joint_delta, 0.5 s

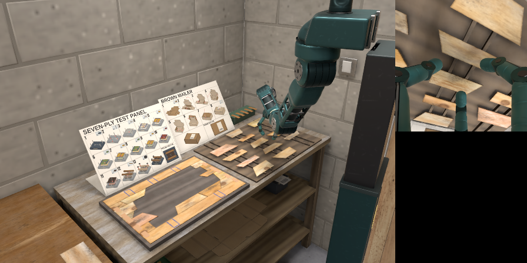R joints 49 31 75 -33 -85 -124, 362 -414 87, 0 3 -100, 31 95 3, 63, tips 0 -40 152, 35 20 152, -34 20 153. Torso joints 725. Base. Camera -193 1074 867, 50 -75 -44, -84 -55 -3

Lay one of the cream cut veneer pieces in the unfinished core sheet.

R474531405615698278501t500501500i500500500m500499500 B500500500
